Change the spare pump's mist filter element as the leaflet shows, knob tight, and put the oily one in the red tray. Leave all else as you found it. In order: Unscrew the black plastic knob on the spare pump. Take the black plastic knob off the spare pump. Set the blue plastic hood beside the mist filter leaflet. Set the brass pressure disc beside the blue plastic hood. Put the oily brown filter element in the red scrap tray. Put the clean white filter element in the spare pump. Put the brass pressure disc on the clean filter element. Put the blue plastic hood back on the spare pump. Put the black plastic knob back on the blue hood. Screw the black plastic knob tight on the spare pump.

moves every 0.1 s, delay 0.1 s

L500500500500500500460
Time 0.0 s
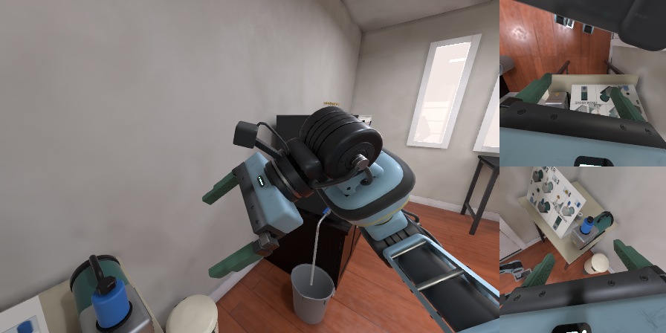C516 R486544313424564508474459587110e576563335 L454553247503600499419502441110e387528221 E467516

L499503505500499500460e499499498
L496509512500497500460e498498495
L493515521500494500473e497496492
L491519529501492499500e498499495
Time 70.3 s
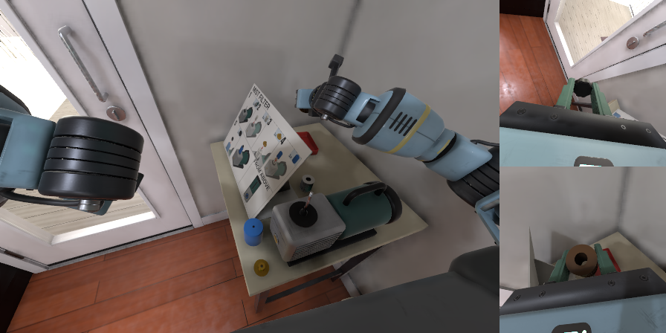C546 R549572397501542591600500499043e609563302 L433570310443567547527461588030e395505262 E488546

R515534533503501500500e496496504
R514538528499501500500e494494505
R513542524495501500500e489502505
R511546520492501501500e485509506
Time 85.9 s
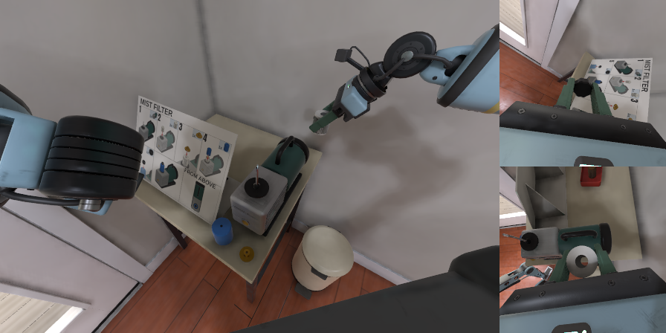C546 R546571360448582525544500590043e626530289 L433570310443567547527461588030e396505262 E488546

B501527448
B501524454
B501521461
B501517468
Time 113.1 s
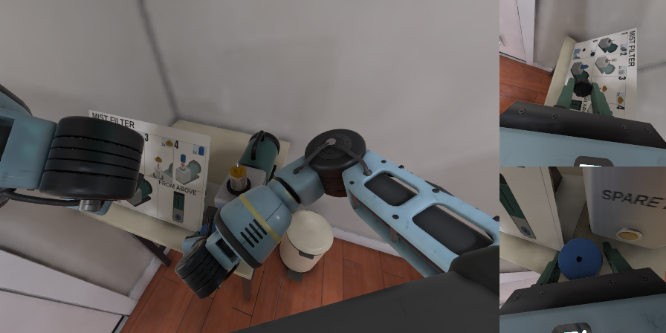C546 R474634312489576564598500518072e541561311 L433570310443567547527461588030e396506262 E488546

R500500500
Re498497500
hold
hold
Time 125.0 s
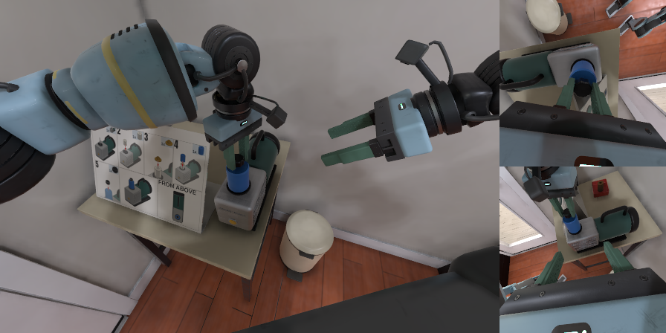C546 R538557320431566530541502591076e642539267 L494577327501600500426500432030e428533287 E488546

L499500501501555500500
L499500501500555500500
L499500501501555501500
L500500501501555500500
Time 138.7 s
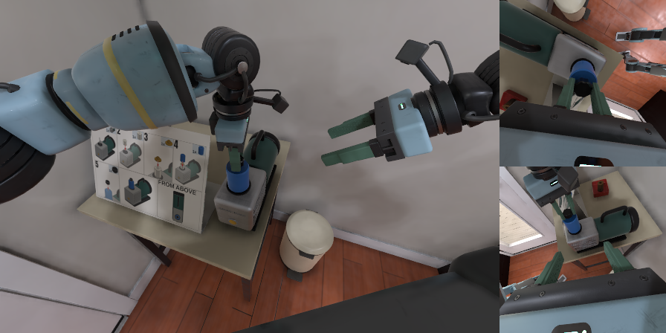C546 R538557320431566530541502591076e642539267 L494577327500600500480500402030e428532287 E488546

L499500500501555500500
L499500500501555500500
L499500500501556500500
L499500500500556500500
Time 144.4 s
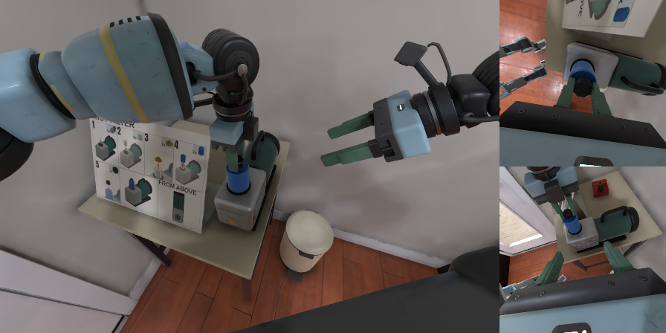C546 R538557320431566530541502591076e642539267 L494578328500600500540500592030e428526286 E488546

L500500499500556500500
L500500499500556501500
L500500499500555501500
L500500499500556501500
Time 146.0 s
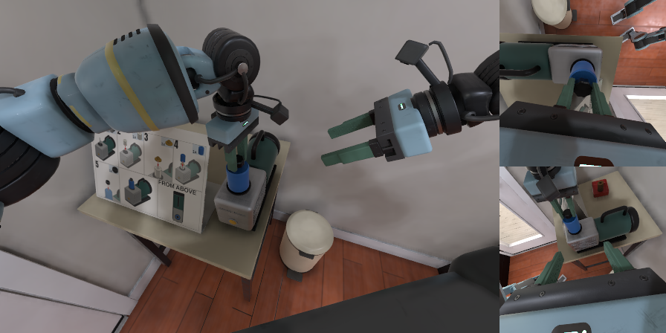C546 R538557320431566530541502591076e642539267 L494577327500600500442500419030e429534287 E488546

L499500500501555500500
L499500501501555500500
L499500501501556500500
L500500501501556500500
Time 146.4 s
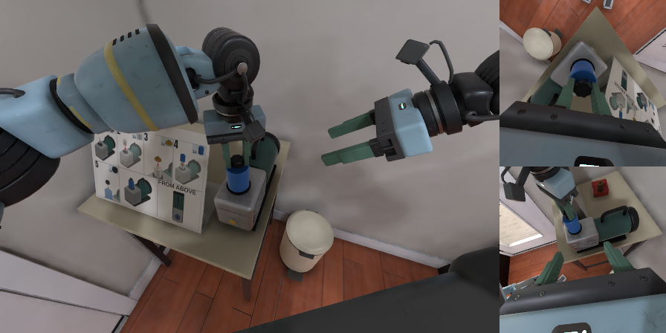C546 R538557320431566530541502591076e642539267 L494577327500600500400500499030e428535287 E488546

L500500501501555500500
L500500501500552500500
L500500501500532500500
L500500500501511500500
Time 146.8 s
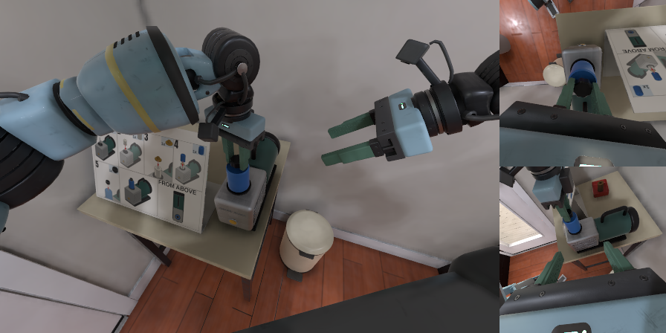C546 R538557320431566530541502591076e642539268 L494577327500600500424500565030e429536287 E488546

hold
hold
L500500500500500500513
hold
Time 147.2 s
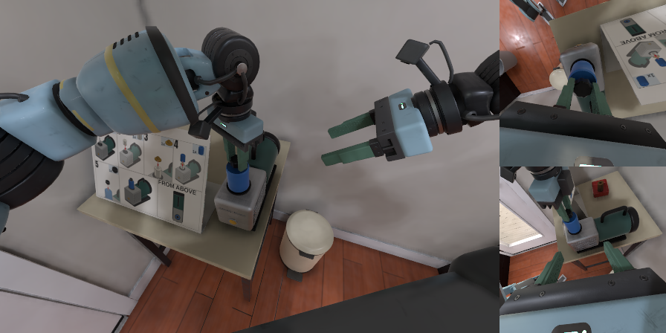C546 R538557320431566530541502591076e642539267 L494577327500600500430500572030e429536287 E488546

hold
hold
L500500501501496500500
L500500501501477500500
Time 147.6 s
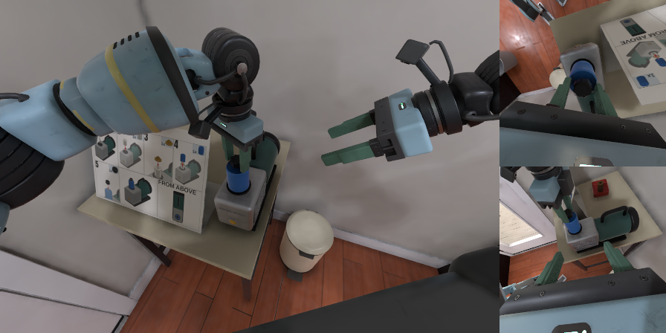C546 R538557320431566530541502591076e642539267 L494577327500600500430500572043e429536287 E488546

L500500500500456500500
L500500499500447500500
L500500500500445500500
L500500500500444499500
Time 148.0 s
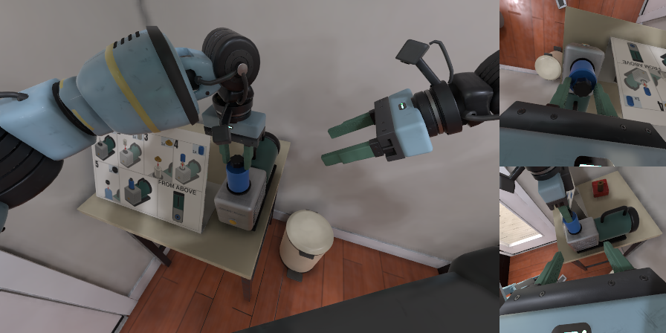C546 R538557320431566530541502591076e642539267 L494577327500600500401500515043e429535287 E488546

L500500500500444499500e498496499
L500500500500445500500
L500500500500445500500
L500500500500445500500
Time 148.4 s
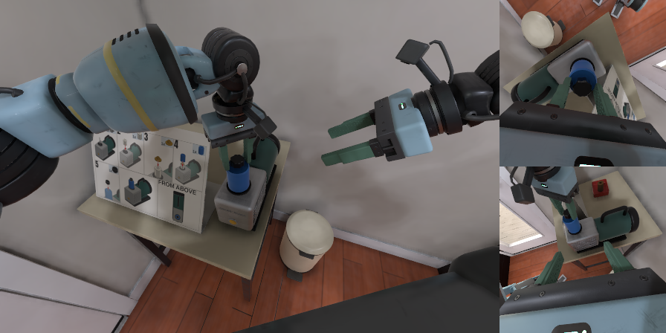C546 R538557320431566530541502591076e642539267 L494577327500600500417500445043e429534287 E488546

L500500500500444500500
L500500500500444499500
L500500500501445499500
L500500500500445500500
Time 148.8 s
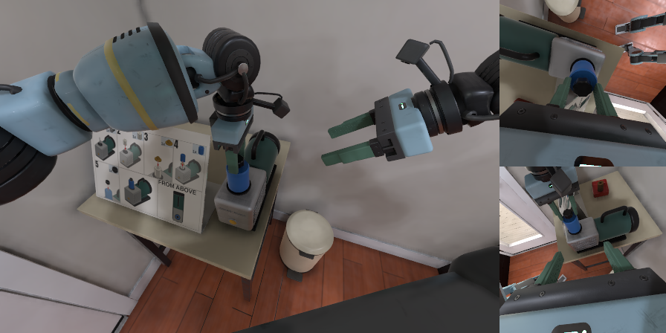C546 R538557320431566530541502591076e642539267 L494577327500600500486500401043e428533287 E488546

L500500500500445500500
L500500500500445500500e500493499
L500500500500444500500
L500500500500444500500
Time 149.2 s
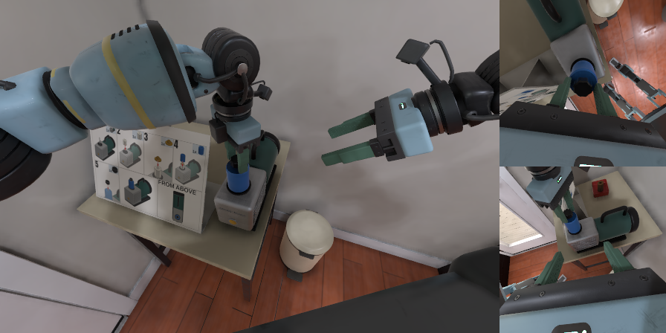C546 R538556319431566530541502591076e642539267 L494577327500600500571500430043e428530286 E488546

L500500500500445500500
L500500500500445500500
L500500500500445500500
L500500500500445500500
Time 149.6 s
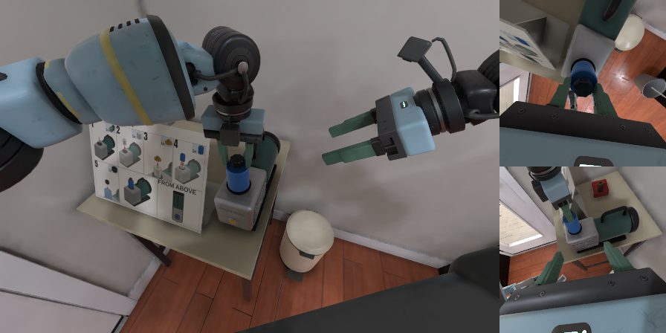C546 R538556319431566530541502591076e642539267 L494577327500600500600500496043e429528286 E488546

L500500500500444500500
L500500500500444500500
L500500500500445500500
L500500500500445500500
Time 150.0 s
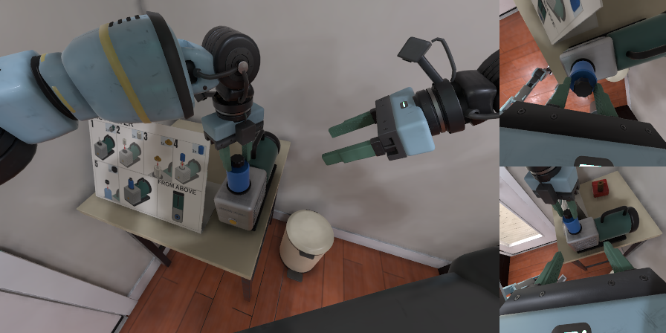C546 R538556319431566530541502591076e642539267 L494577327500600500562500579043e429526285 E488546

L499500500500449500500
L500500500500468500500
L500500500500489500500
L500500500500498500500
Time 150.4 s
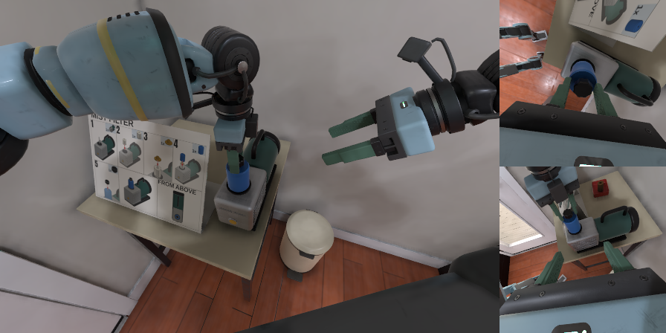C546 R538556319431566530541502591076e642539267 L494577327500600500508500600043e429524285 E488546

hold
hold
L500500500500500500460
L500500500500500500460
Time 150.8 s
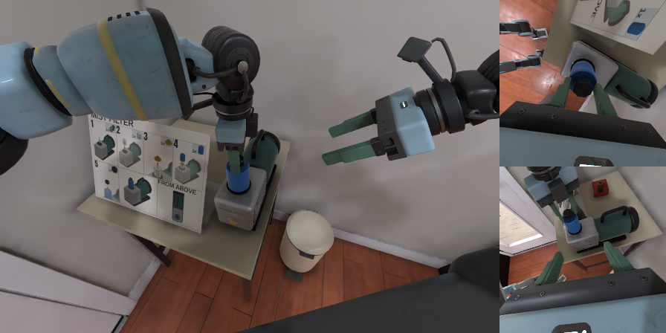C546 R538556319431566530541502591076e642539267 L494577327500600500506500600039e429524285 E488546

L500500500500500500461
hold
L500500500500504500500
L500500500500523500500
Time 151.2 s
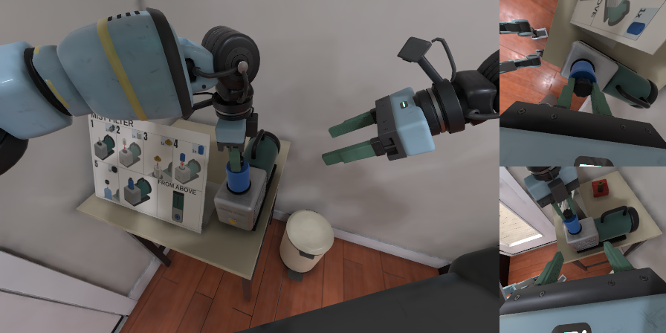C546 R538556319431566530541502591076e642539267 L494577327500600500507500600030e429524285 E488546

L500500500500543500500
L500500499500552500500e499501500
L500500499500553500500
L500500499500553500500
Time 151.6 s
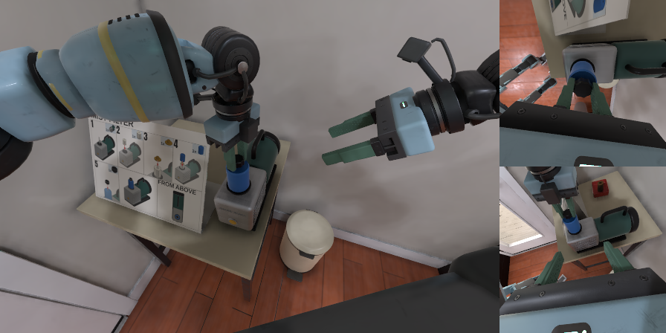C546 R538556320431566530541502591076e642539267 L494577327500600500572500570030e428526285 E488546

L500500499500553500500
L500500499500554500500
L500500499500554500500
L500500499500553500500
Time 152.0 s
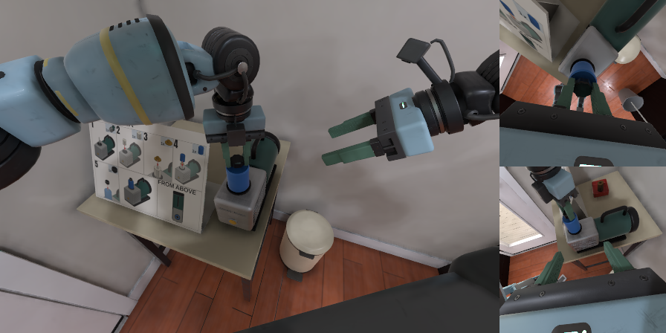C546 R538556319431566530541502591076e642539267 L494577327500600500600500496030e428529286 E488546

L499500499500553500500
L499500499500553500500
L499500499500554500500
L499500499500554501500
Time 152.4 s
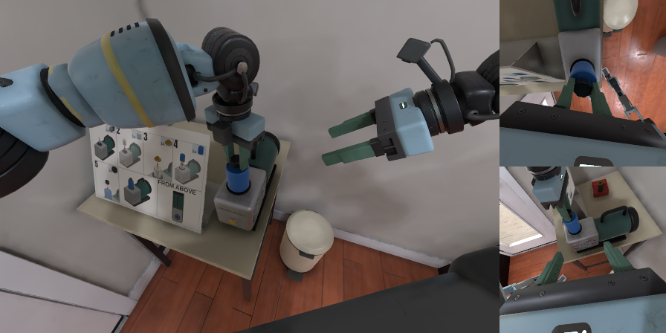C546 R538556319431566530541502591076e642539267 L494577327500600500566500425030e428531286 E488546

L499500499500551501500
L499500499500540500500
L499500499500528500500
L499500500501522500500
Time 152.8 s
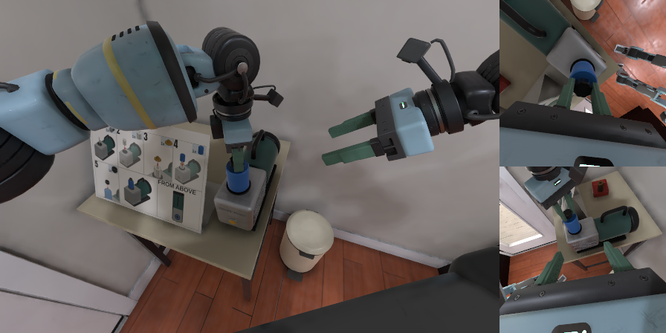C546 R538556319431566530541502591076e642539267 L494577327500600500516500401030e428532287 E488546

L499500500501522500500
L499500500500522500500
L499500500500521500500
L499500500501521500500
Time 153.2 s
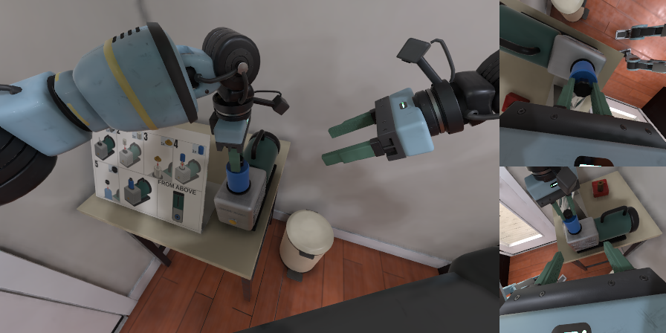C546 R538556320431566530541502591076e642539267 L494577327500600500479500402030e429533287 E488546

L499500500501521500500
L499500500501522500500
L499500500501522500500
L499500500501521500500
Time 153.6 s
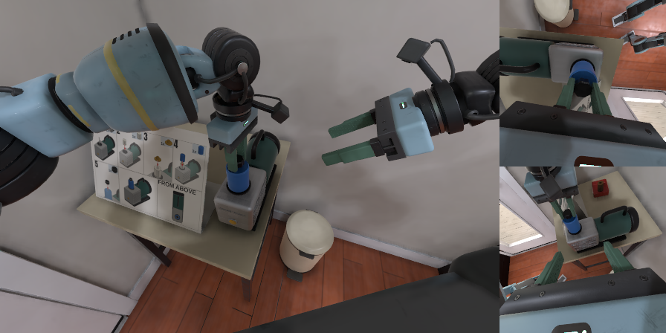C546 R538556319431566530541502591076e642539267 L494577327500600500448500414030e428534287 E488546

L499500500501521500500e498496499
L499500500501522500500
L499500500501522500500
L499500500501522500500
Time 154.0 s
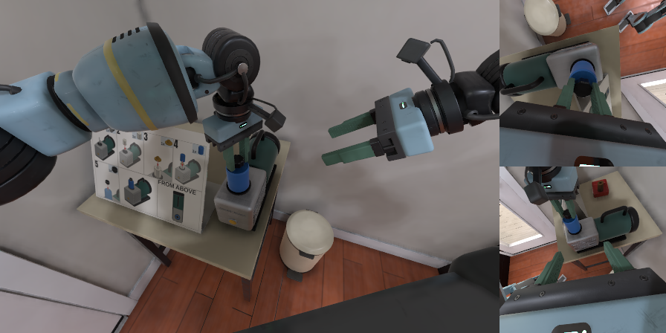C546 R538556320431566530541502591076e642539267 L494577327500600500424500435030e428533287 E488546

L499500500501521500500
L499500500500516500500
L499500500500511500500
L499500500500509500500
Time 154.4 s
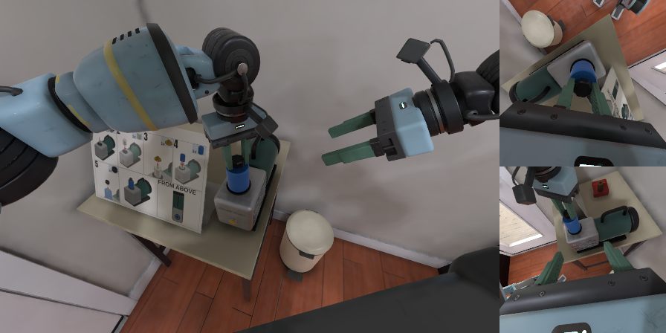C546 R538556320431566530541502591076e642539267 L494577327500600500411500454030e428534287 E488546

L499500500500509500500
L499500500500509500500
L499500500500508500500
L500500500500497500500
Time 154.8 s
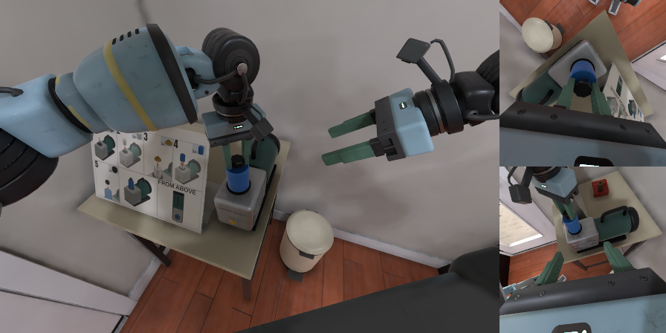C546 R538556320431566530541502591076e642539267 L494577327500600500407500464030e428534287 E488546

hold
hold
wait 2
L500500500500498500520
hold
